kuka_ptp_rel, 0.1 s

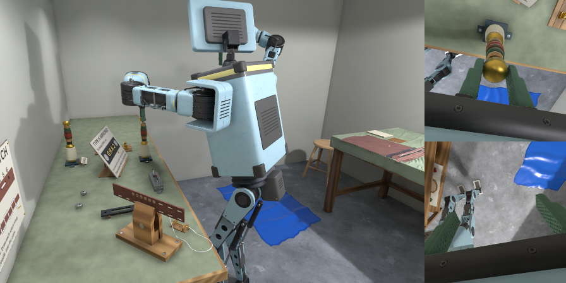R joints 21 131 20 96 135 -105 18, 326 -426 543, 0 0 -100, 0 -100 0, 110. L joints 108 13 -87 68 -89 93 108, 565 62 250, 1 -1 -100, 80 -60 1, 33. Torso joints 482. Base. Camera -532 1085 625, 50 -80 -33, -84 -54 2

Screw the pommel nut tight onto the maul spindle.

L: PTP_REL {A1 -0.14, A2 -0.03, A3 -0.06, A4 0.03, A5 -0.09, A6 -0.13, A7 0.06}
L: GRIP(20.4)
